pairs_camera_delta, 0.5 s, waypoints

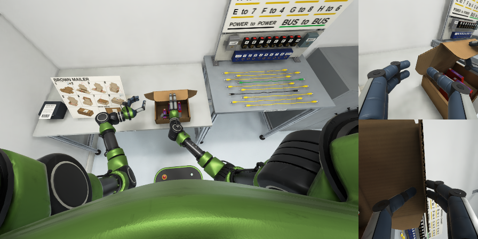R -41 -140 841, -8 -99 14, 3 -14 -99, 16, tips 0 -12 142, 12 21 146, -12 21 146. L -245 -118 847, 44 -69 57, 89 41 -19, 34, tips 0 26 145, 12 -25 146, -12 -25 147. Base. Camera 1678, 0 -42 -91

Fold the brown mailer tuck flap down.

R: position x=+0 y=+0 z=+1 rotation rx=-0.2 ry=+0.1 rz=+0.0 grip=+38 thumb thumb_x=+0 thumb_y=-20 thumb_z=+3 index index_x=+0 index_y=+18 index_z=-1 middle middle_x=+0 middle_y=+18 middle_z=-1 | L: position x=+0 y=+0 z=+0 grip=+1 thumb thumb_x=+0 thumb_y=-1 thumb_z=+0 index index_x=+0 index_y=+0 index_z=+0 middle middle_x=+0 middle_y=+0 middle_z=+0 | base forward=+0 left=+0 turn_left=+0.0
